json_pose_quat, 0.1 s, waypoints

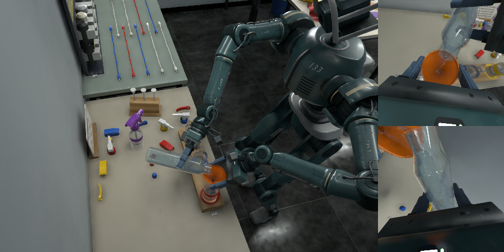R 629 178 220, 62 62 -48, 23 44 87, 55. L 526 231 187, 72 -20 -67, -28 -96 -1, 79. Base. Camera 786 681 1087, -21 -60 -78, -96 28 4
{"right": {"position": [0.629, 0.178, 0.220], "rotation": [0.231, 0.271, 0.816, 0.455], "gripper": 0.055}, "left": {"position": [0.526, 0.231, 0.187], "rotation": [0.052, 0.903, -0.131, 0.406], "gripper": 0.079}, "base": [0.000, 0.000, 0.000]}

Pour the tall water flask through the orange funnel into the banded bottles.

{"right": {"rotation": [0.228, 0.273, 0.815, 0.458], "gripper": 0.050}, "left": {"gripper": 0.074}}
